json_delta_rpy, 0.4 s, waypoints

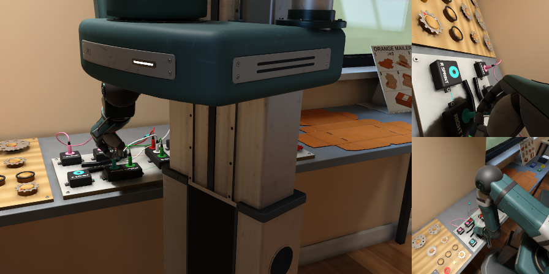R -65 -356 58, -34 -4 -94, 10 -100 1, 0, tips 17 37 106, 19 54 108, 7 44 66. Base. Camera 421 499 426, -65 -70 -31, -74 67 2

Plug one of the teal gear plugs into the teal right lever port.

{"arm": {"position": {"x": 0.5, "y": 2.2, "z": -14.0}, "rotation": {"roll": 0.4, "pitch": 0.1, "yaw": -0.3}, "thumb": {"thumb_x": 3.3, "thumb_y": 21.3, "thumb_z": -13.9}, "index": {"index_x": 5.2, "index_y": -20.7, "index_z": -15.7}, "middle": {"middle_x": 0.0, "middle_y": 1.0, "middle_z": -2.5}}}
